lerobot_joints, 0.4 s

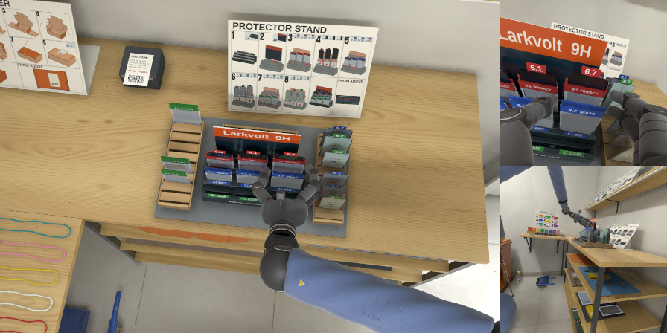R joints 127 26 -126 114 -60 -43 -99, 939 -139 1050, 90 -11 -42, -6 -99 13, 89, tips 0 -57 177, 15 55 178, -15 56 178. Torso joints 534. Base. Camera 518 -47 2200, 36 0 -93, 1 -100 0
{"j1.pos": 126.6, "j2.pos": 26.3, "j3.pos": -126.4, "j4.pos": 113.5, "j5.pos": -59.7, "j6.pos": -43.1, "j7.pos": -99.2, "grip.pos": 59, "thumb_x.pos": 0.0, "thumb_y.pos": -56.5, "thumb_z.pos": 176.9, "index_x.pos": 15.2, "index_y.pos": 55.0, "index_z.pos": 177.8, "middle_x.pos": -15.2, "middle_y.pos": 55.8, "middle_z.pos": 178.1, "t1.pos": 534.4, "forward.pos": 0.0, "left.pos": 0.0, "turn_left.pos": 0.0}

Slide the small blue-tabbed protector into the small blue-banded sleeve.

{"j1.pos": 129.3, "j2.pos": 27.0, "j3.pos": -125.0, "j4.pos": 115.9, "j5.pos": -62.9, "j6.pos": -41.1, "j7.pos": -97.3, "grip.pos": 59, "thumb_x.pos": 0.0, "thumb_y.pos": -56.9, "thumb_z.pos": 176.9, "index_x.pos": 15.2, "index_y.pos": 55.4, "index_z.pos": 177.8, "middle_x.pos": -15.2, "middle_y.pos": 56.0, "middle_z.pos": 178.0, "t1.pos": 534.4, "forward.pos": 0.0, "left.pos": 0.0, "turn_left.pos": 0.0}
